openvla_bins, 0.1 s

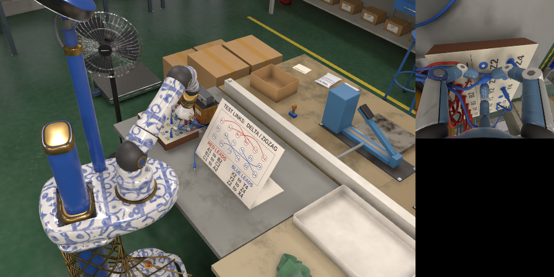R -137 -46 2027, -27 73 62, -96 -17 -21, 26, tips 0 -21 133, 18 10 132, -19 10 132. Base. Camera 1359, 1 -76 -65

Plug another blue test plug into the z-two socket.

128 128 128 128 128 128 45 128 129 128 128 128 128 128 127 128 128 128 128
